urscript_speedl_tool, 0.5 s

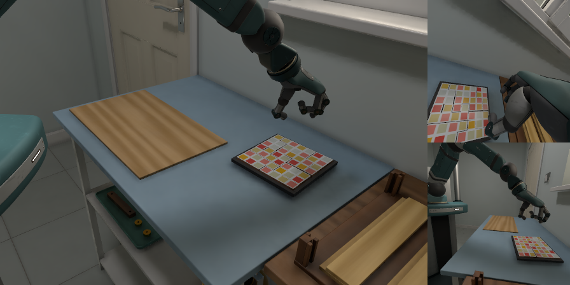R 194 353 695, -2 99 14, 99 0 16, 34, tips 15 13 110, 15 81 111, 6 44 74. Base. Camera 518, 1 52 86, 100 -2 0

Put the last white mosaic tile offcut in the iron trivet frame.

halt
